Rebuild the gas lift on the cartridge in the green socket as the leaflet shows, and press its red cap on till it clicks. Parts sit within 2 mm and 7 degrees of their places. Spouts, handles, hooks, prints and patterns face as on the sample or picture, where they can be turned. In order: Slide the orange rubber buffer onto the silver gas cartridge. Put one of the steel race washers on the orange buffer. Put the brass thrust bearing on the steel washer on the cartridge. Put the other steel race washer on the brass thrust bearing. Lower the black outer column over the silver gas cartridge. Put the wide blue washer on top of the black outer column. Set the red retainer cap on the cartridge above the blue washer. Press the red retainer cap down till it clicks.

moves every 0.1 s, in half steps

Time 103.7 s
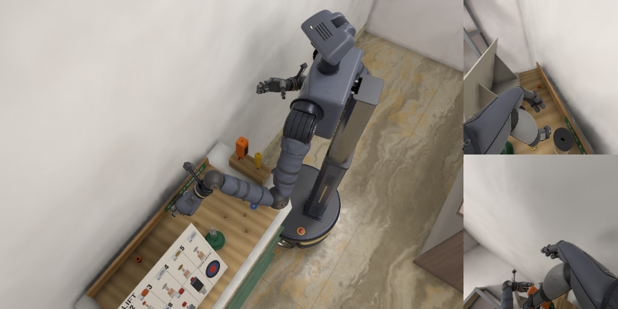C559 R539812516466472410409485539096t515488623i521606624m504606625r487607622l472604602e653825529 L442829388462588527559500581035t515478624i524428625m506428625r490460566l479461560e540835396

R500536500e501540503 L500538500e498540499
R500530500e502540505 L500530500e493538495
R500520500e501530503 L500518500e493526495
hold
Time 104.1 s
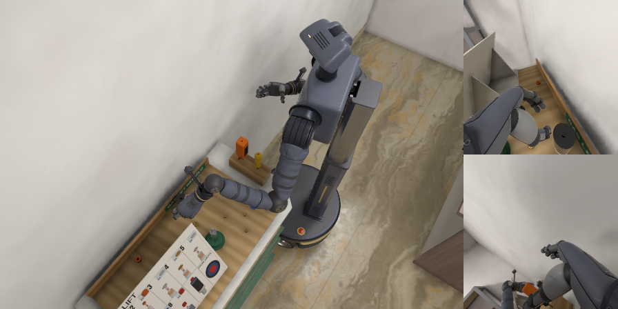C559 R539819516466472410409486539096t515488623i521606624m504606625r487607622l472604602e654833530 L442836388462588527558500581035t515478624i524428625m506428625r490460566l479461560e540842396

hold
hold
hold
hold
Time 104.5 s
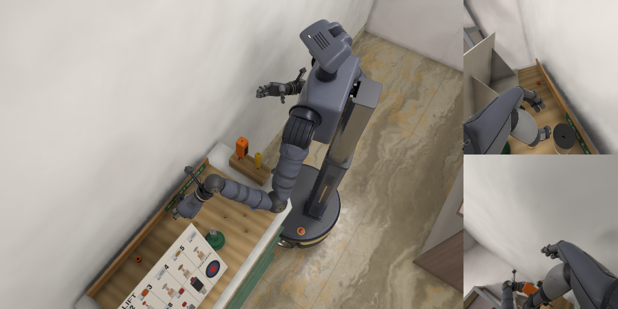C559 R539819516466472410409485539096t515488623i521606624m504606625r487607622l472604602e654833529 L442835388462588527558500581035t515478624i524428625m506428625r490460566l479461560e539842396

L490494494
L476488484
L456500469
L438520457500498500500
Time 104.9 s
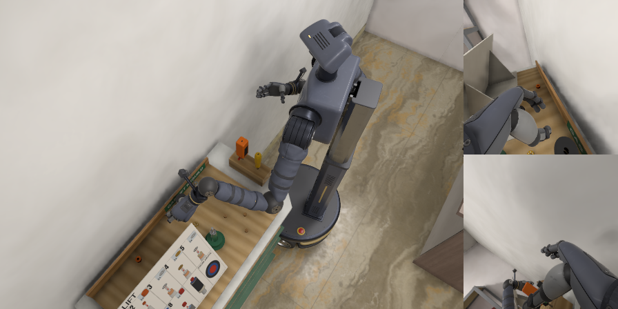C559 R539819516466472410409485539096t515488623i521606624m504606625r487607622l472604602e654833529 L435835383462588527558500581035t515478624i524428625m506428625r490460566l479461560e535840394

L431540452498492499500
L432554450497486497500
L437562448497480497500
L442558442495476496500
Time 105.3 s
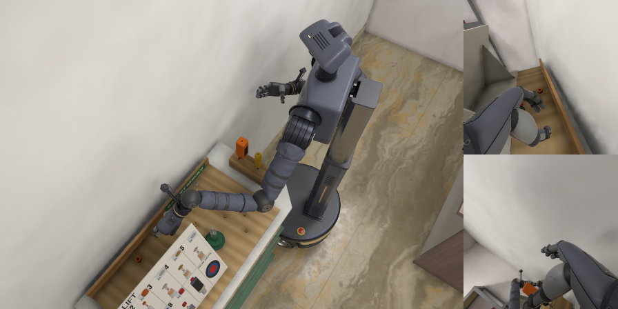C559 R539819516466472410409485539096t515488623i521606624m504606625r487607622l472604602e654833529 L421847372462590522549499587035t515478624i524428625m506428625r490460566l479461560e526837394

L441544433496476494500
L440530424496474494500
L438522419496474494500
L437520420496478494500
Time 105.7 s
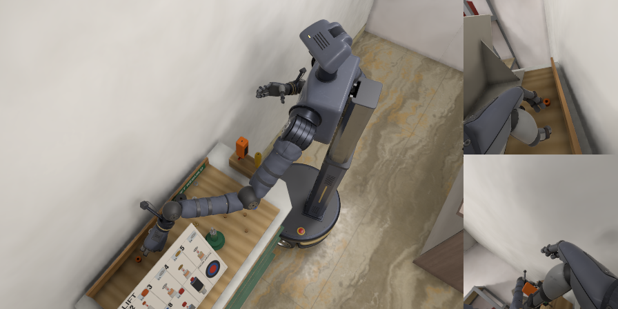C559 R539819516466472410409485539096t515488623i521606624m504606625r487607622l472604602e654833529 L407853355463592513533499595035t515478624i524428625m506428625r490460566l479461560e511829395

L444522430497484497500
L454526442498490499500
L472530463498494499500
L488530482
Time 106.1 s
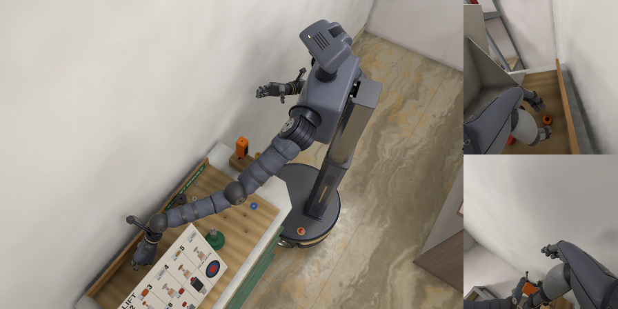C559 R539819516466472410409485539096t515488623i521606624m504606625r487607622l472604602e654833529 L399860344464593510526499596035t515478624i524428625m506428625r490460566l479461560e499816394

L495518496
L498504499
hold
hold
L497512501
